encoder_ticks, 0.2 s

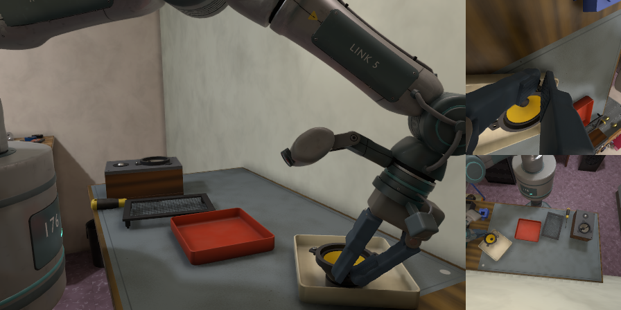R joints 19 73 54 2 80 -87, 611 -193 866, -42 19 -89, -82 35 46, 7. Torso joints 280. Base. Camera 365 -644 1140, 18 96 -19, 98 -19 -2
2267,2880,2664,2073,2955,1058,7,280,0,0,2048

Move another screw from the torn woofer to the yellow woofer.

2267,2879,2665,2073,2956,1058,8,280,0,0,2048
